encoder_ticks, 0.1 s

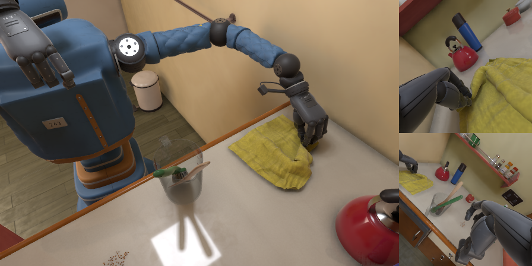R joints 146 6 -75 88 -80 94 -112, 409 81 315, 0 0 -100, 94 35 0, 28, tips 17 16 108, 27 77 109, 6 44 75, -13 40 66. L joints 63 92 -50 84 95 -39 -5, 562 640 32, 27 2 -96, -96 -8 -27, 0, tips 16 -39 125, 24 -53 125, 6 -50 126, -13 -48 120. Torso joints 232. Camera 897 199 602, -64 22 -74, 38 92 -5
3707,2112,1199,3047,1136,3122,777,28,17,16,108,27,77,109,6,44,75,-13,40,66,2769,3096,1477,3002,3131,1603,1990,0,16,-39,125,24,-53,125,6,-50,126,-13,-48,120,232

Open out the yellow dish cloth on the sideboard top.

3707,2113,1199,3047,1136,3122,777,28,17,16,108,27,77,109,6,44,74,-13,41,66,2769,3093,1479,3004,3116,1592,2005,0,18,-58,118,23,-42,121,6,-44,123,-12,-48,120,232
